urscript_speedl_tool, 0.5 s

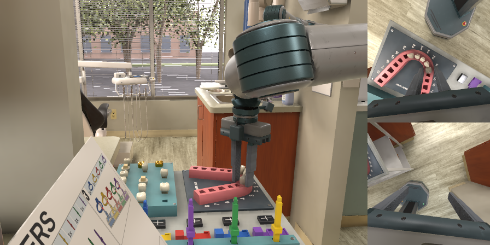R 345 146 1241, 0 100 0, 44 0 90, 128. L 161 357 789, 0 100 0, 67 0 -74, 34. Base. Camera 374, 0 24 97, 100 0 0

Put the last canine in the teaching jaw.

speedl(in_tool([0.000, 0.000, 0.000, 0.00, 0.00, 0.00]), a=5) # right
rq_move(0) # right
speedl(in_tool([-0.017, -0.031, -0.065, 0.00, 0.00, -0.21]), a=5) # left
rq_move(188) # left
set_base([0.000, 0.000, 0.000])
